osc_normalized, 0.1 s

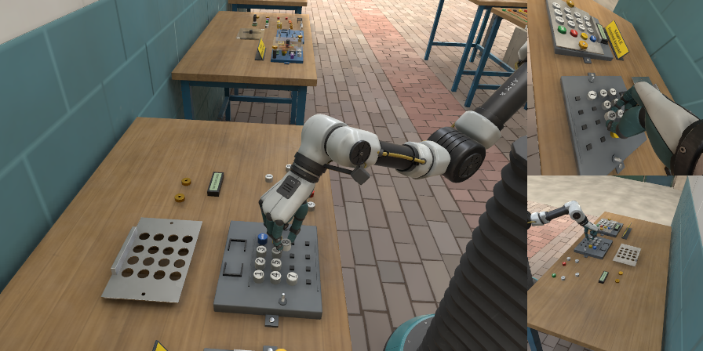R 630 -215 71, 0 0 -100, 96 27 0, 8, tips 15 29 124, 15 61 126, 7 44 64, -10 42 57, -22 42 52. Base. Camera 914 244 608, -37 -73 -58, -90 44 2

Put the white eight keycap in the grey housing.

[-0.002, 0.046, -0.021, 0.000, 0.000, 0.000, 1.00, 0.000, 0.000, 0.000, 0.000, 0.000, 0.000, 0.000, 0.000, 0.011, 0.000, 0.000, 0.000, 0.000, 0.000, 0.000, 0.000, 0.000, 0.000]
